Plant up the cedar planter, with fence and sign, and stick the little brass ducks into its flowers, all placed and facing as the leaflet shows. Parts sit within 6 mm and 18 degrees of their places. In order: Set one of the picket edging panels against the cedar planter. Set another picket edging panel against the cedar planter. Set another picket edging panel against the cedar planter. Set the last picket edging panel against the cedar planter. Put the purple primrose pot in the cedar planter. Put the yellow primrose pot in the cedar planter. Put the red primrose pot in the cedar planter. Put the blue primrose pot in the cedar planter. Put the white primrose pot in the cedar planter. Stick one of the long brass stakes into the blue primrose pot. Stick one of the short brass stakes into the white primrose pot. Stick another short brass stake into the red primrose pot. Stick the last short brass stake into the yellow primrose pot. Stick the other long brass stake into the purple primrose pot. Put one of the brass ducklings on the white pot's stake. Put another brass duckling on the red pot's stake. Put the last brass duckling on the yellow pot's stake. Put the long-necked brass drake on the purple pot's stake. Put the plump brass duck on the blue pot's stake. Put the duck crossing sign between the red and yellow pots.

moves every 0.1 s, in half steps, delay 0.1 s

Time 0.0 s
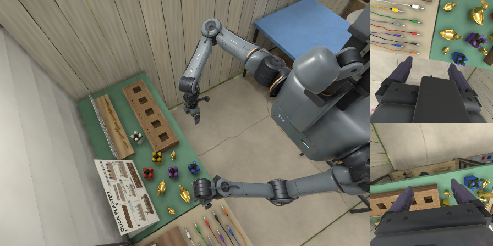C562 R494766405500600500549500413094e522669466 L503762290500600500451500587094e588738292

hold
L514510494
L535524484
L559540474
L575550467
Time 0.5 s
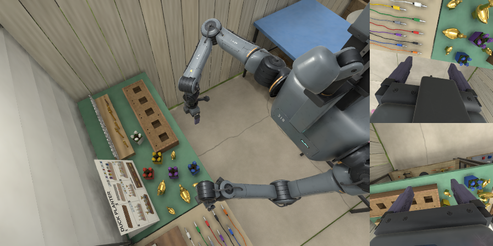C562 R494766405500600500549500413094e522669466 L510767286500600500451500587094e595743291

L582556462
L584558462e585536510
L584556462e585530516
L583556464
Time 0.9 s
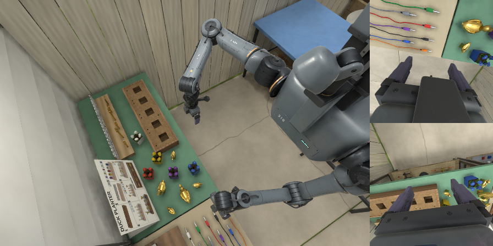C562 R494766405500600500549500413094e522669466 L529779278499600500451500587094e614751292

L582556462
L583556461
L584556462
L583556464
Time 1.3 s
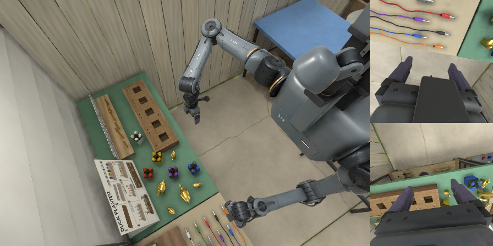C562 R494766405500600500549500413094e522669466 L547792269500600500451500587094e632754294

L582556462
L582556462
L583556464
L583556464
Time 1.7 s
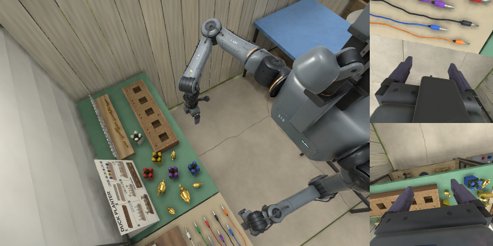C562 R494766405500600500549500413094e522669466 L565804261500600500451500587094e647753300

L583556464
L582556462
L572548467
L555536475
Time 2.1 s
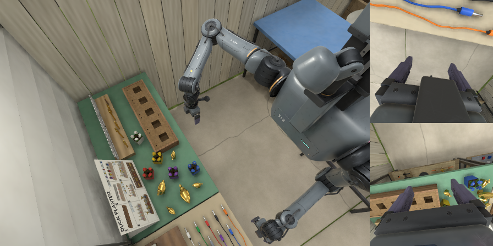C562 R494766405500600500548500413094e522669466 L583816252500600500451500587094e654751308

L532522487
L511508494
hold
hold
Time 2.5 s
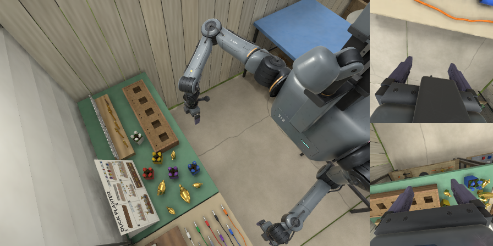C562 R494766405500600500548500413094e522669466 L587819251500600500451500587094e655751309

L500500500
B499498502
B498493506
B496487511
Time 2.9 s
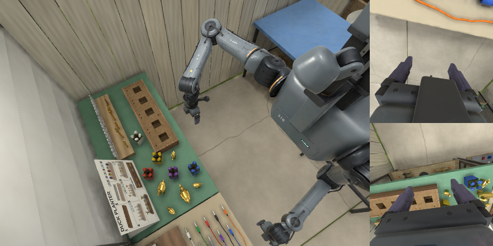C562 R493766405500600500549500413094e521669467 L588819251500600500451500587094e655751311

B494480517
B491473523
B489466528
B488460533
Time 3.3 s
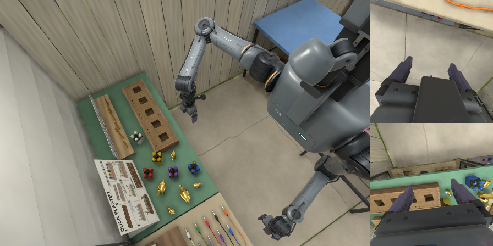C562 R488766408500600500555500416094e511669472 L592819261500600500445500583094e655751325

B487455537
B486451541
B485446545
B483442549
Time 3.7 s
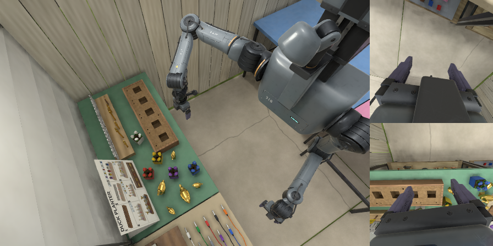C562 R476767414500600500565500424094e491669479 L598819281500600500435500576094e652751352

B482439551
B482436553
B482434555
B482433557
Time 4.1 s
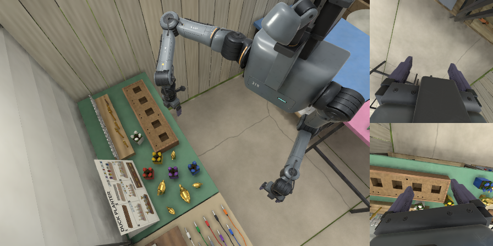C562 R460766418500600500577500436094e464669486 L602819308500600500423500564094e644751387

B482432557
B481432557
B481433556
B482435554
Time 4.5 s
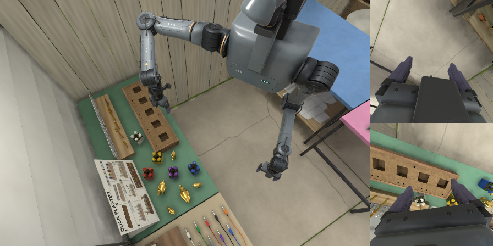C562 R442766420500600500587500450094e435669487 L602819336500600500413500550094e629751421

B483437553
B483440551
B483443548
B485447544
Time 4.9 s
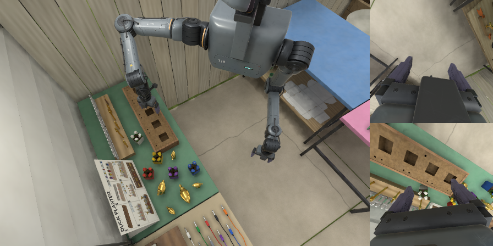C562 R427766419500600500594500465094e409669484 L597819361500600500406500535094e611751450

B486452540
B487457536
B489463532
B490469527
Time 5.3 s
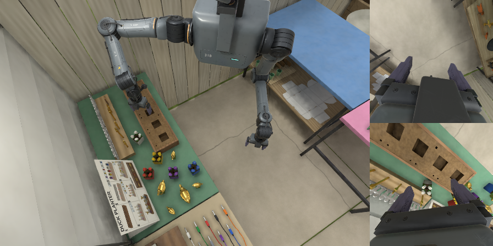C562 R415766417500600500597500475094e390669479 L591819379500600500403500524094e595751468

B492475521
B494481516
B496488510
B498495504
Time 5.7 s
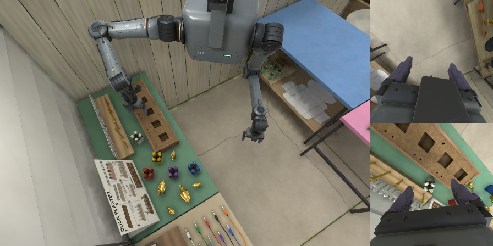C562 R410766415500600500598500481094e382669476 L588819387500600500402500519094e587751476

hold
hold
hold
hold
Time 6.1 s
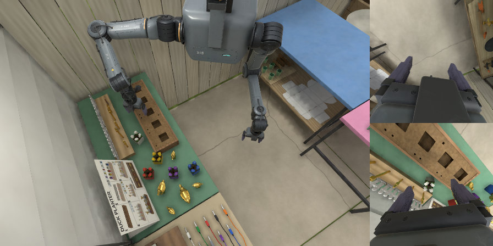C562 R410766415500600500598500481094e382669476 L588819387500600500402500519094e587751476

R489490492496496504460
R477484480492490509460
R461500468486484514460
R447520457485480519460
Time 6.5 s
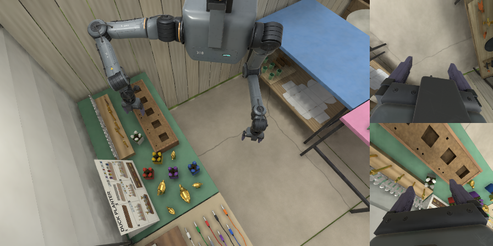C562 R405765411494600493599505488073e382670478 L588819387500600500402500519094e587751476

R437532450487476519467
R431534444493472513500
R429536441503470503500
R429538439511470494500
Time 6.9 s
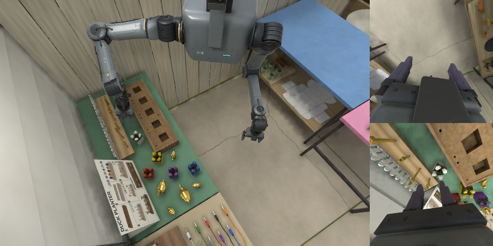C562 R390773399488598487599513508040e382670471 L588819387500600500402500519094e587751476

R429540439515470490500
R429540441517472488500
R429542441514472489500
R427542440510470493500
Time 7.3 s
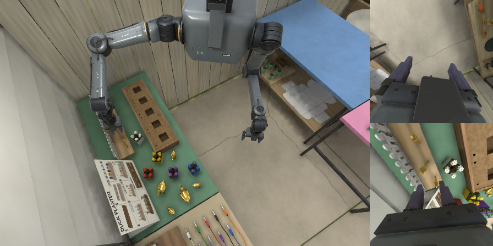C562 R374782386498600498595502531040e386672449 L588819387500600500402500519094e587751476

R429542441506472497500e550546403
R439542448501476499500e554556413
R460538469500484500500e545548440
R480528486500492503500
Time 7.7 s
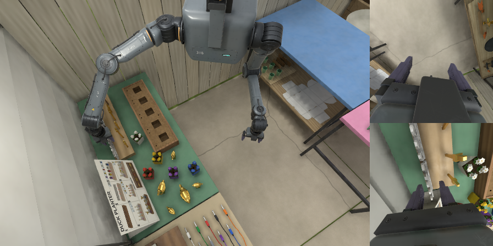C562 R362791375501600500588499548040e397683430 L588819386500600500402500519094e587751476

R490520496
R496512499499500501500
hold
hold
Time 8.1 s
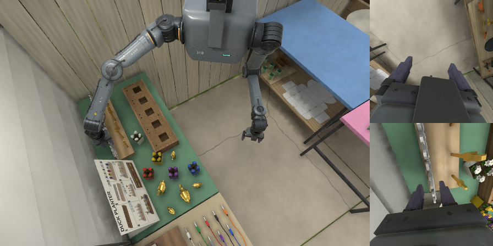C562 R361794375500600500587500549040e399686428 L588819387500600500402500519094e587751476

hold
hold
R504518493
R508538486
R507554487
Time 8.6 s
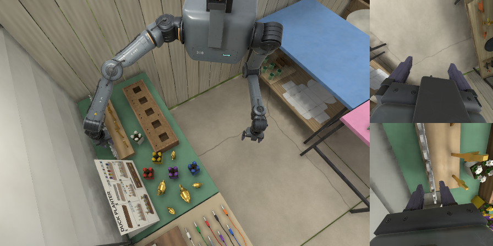C562 R361796374500600500587500549040e402690425 L588819387500600500402500519094e587751476

R503558494500500500460
R500548500
R499532499
R499516499
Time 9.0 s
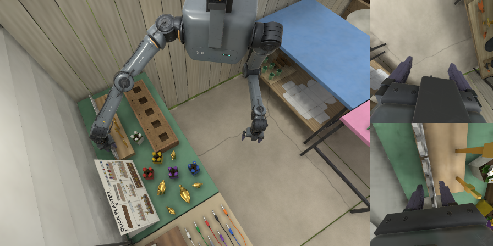C562 R362807373500600500587499549040e412703421 L588819387500600500402500519094e587751476

R499504499
hold
hold
hold
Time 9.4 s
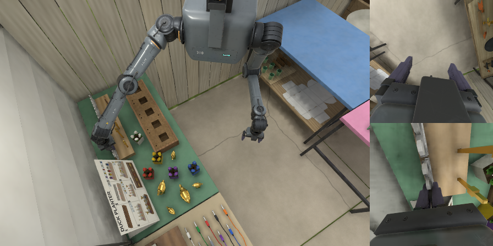C562 R362808373500600500587500549011e413703421 L588819387500600500402500519094e587751476

hold
R499476501
R500450500
R499428499500500500500
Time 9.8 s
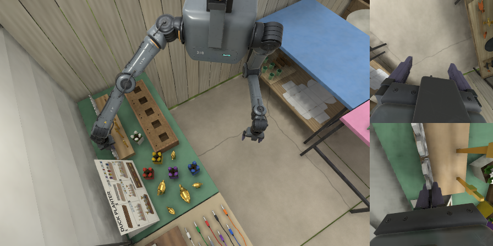C562 R362803373500600500587500549011e408697422 L588819387500600500402500519094e587751476

R500420500
R501408501
R504398501e458422534
R510396504499500501500e460420550
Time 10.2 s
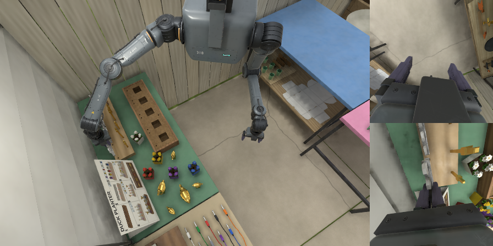C562 R362783373499600499587501549011e396680431 L588819387500600500402500519094e587751476

R523402511494500506500
R544416521489500509500e450454594
R563426525486500511500e456474602 Le503498500
R574438527485500513500
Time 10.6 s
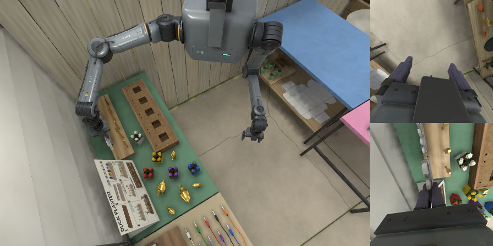C562 R371764377492599492587511548011e386668450 L588819387500600500402500519094e587750476

R581450529485500513500
R588472530485500510500
R595498531489500506500
R594530530496498499500
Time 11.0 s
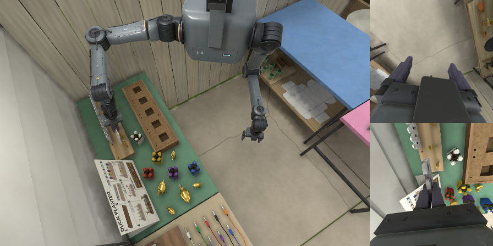C562 R390757383484597481586524546011e383668464 L588819387500600500402500519094e587751476

R588552524501498493500
R584564520506500491500e507510465
R582568519510500490500
R582568516511500489500
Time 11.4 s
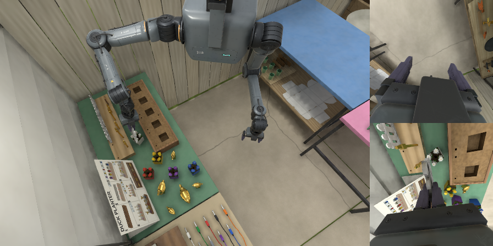C562 R409770388489598484587517547011e384671457 L588819387500600500402500519094e587751476

R581570517514500489500
R569570512517498488500
R555566504520498488500
R534552500514500491500
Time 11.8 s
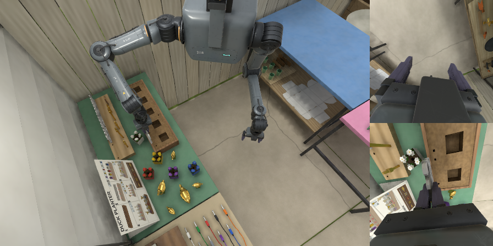C562 R424786390498600497587503549011e389678443 L588819387500600500402500519094e587751476

R513534498507500496500
R501520501e507504487
R500510500
hold
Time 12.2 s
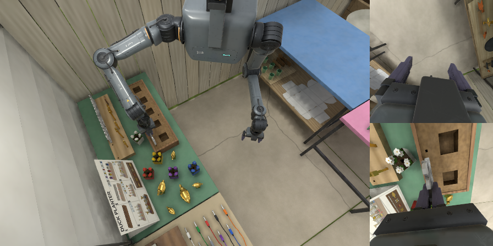C562 R426791390500600500587500549011e391680439 L588819387500600500402500519094e587751476

hold
R499500501
hold
R500502500
R500510500
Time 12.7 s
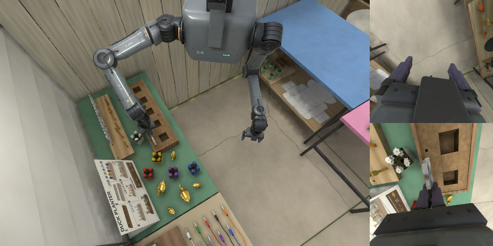C562 R426791390500600500587500549011e391680439 L588819387500600500402500519094e587751476

R499518501
R499520501
R500518500
R500522500
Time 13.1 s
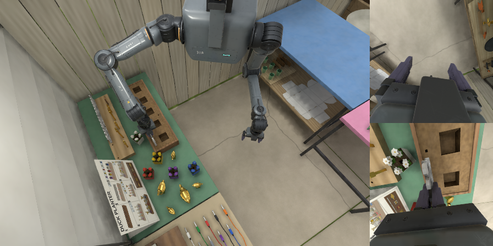C562 R426795390500600500587500549011e392682438 L588819387500600500402500519094e587751476

R500526500
R500526500
R500522500
R500512500
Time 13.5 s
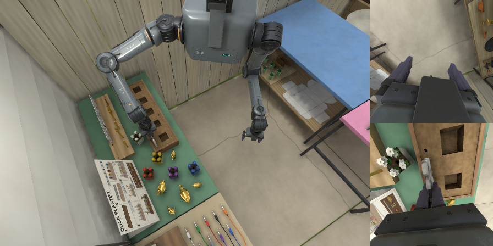C562 R426800390500600500587500549011e393685437 L588819387500600500402500519094e587751476

hold
R500502500
hold
R500502500500502500519
hold
R500502500500500500500
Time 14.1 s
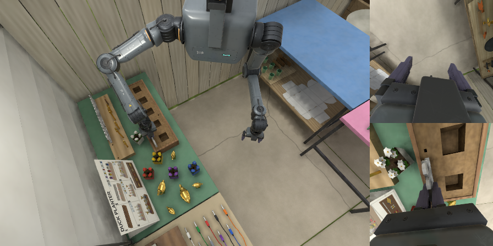C562 R426801390500600500588500548011e393685437 L588819387500600500402500519094e587751476

hold
hold
hold
R500496500
R500470500
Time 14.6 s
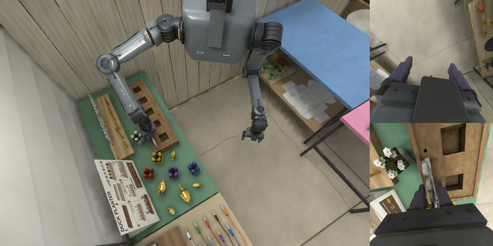C562 R426801390500600500588500548030e393685437 L588819387500600500402500519094e587751476

R497442500
R484424502499500501500e479458527
R468422505496500504510e475458540
R434442511492500506500e470466563
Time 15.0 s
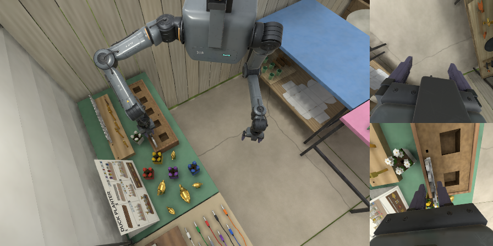C562 R424788390499600499587502548030e389677444 L588819387500600500402500519094e587751476

R404468518489500509500e470476577
R393480521492500509500
R394482520494500506500
R394482517499500504500
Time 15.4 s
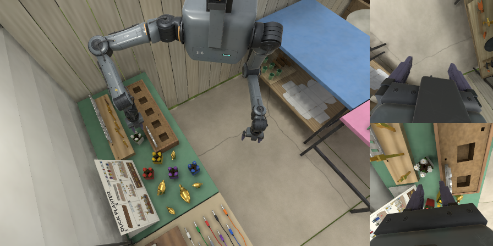C562 R403781394493599492587510548040e383673460 L588819387500600500402500519094e587751476

R393482518
R393486518503500500500
R393490518506500497500
R394496517507500496500
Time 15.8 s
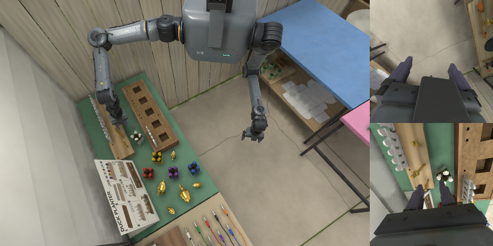C562 R379777399493600493587510548040e382673468 L588819387500600500402500519094e587751476

R396502518507500496500
R401520518506500494500e502502469
R408538514506500494500
R418552512504500496500
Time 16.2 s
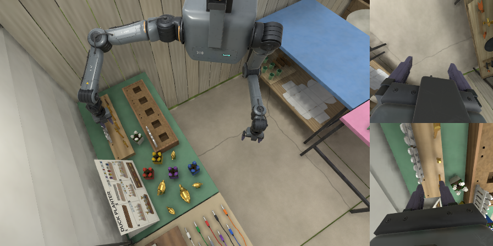C562 R357780403498600498587503549040e383674461 L588819387500600500402500519094e587751476

R434562514
R458554509501502499500
R482538504
R496522499
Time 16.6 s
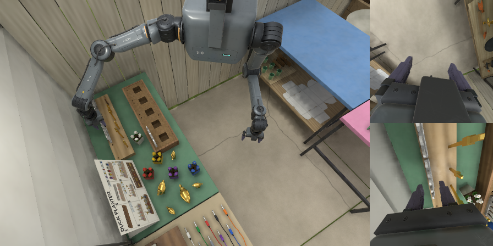C562 R344791405501600500587499548040e386681452 L588819387500600500402500519094e587751476

R500512500
R500506500
hold
hold
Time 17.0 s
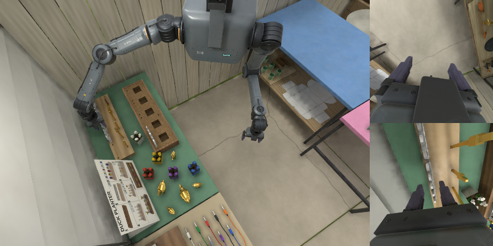C562 R344794405500600500588500548040e387682451 L588819387500600500402500519094e587751476

R504520493
R507540487499498501500
R507552490
R503556497500500500460
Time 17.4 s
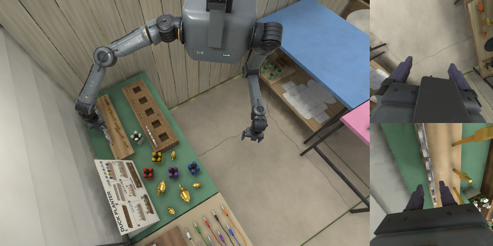C562 R345799403500600499587501549040e389687447 L588819387500600500402500519094e587751476

R501546499
R501532499
R500516500
hold
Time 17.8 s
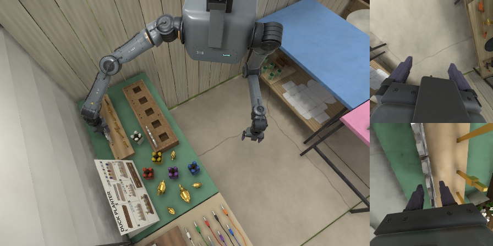C562 R345808403500600500587500549027e393694443 L588819387500600500402500519094e587751476

hold
hold
hold
hold
R500476500
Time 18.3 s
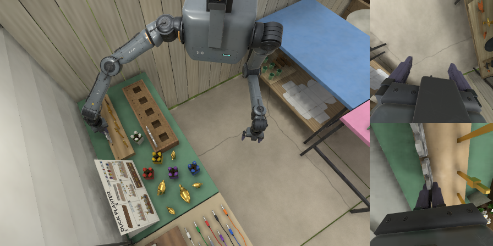C562 R345809403500600500587500549011e393694443 L588819387500600500402500519094e587751476

R499452499
R497434500
R499424501
R500410500e478438534
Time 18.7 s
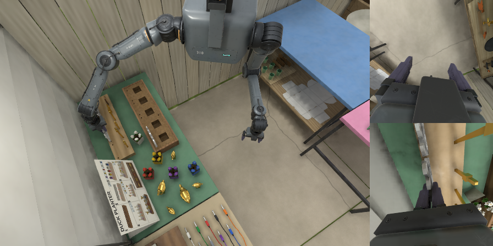C562 R345797403499600499587501549011e387684450 L588819387500600500402500519094e587751476

R501400501e481436537
R509398503500500503500
R520404511497500506500
R538414518492500511500
